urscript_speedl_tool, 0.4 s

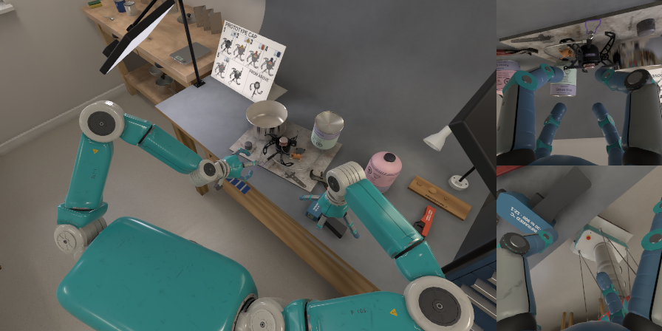R 210 739 361, -1 100 1, -67 0 -75, 64, tips 0 -39 123, 94 0 110, 0 39 123, -96 0 109. L -32 736 578, 62 54 57, -78 53 34, 50, tips 0 32 123, 32 0 123, 0 -32 123, -31 0 123. Base. Camera 1737, -4 79 61, 100 5 0

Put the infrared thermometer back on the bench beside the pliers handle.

halt
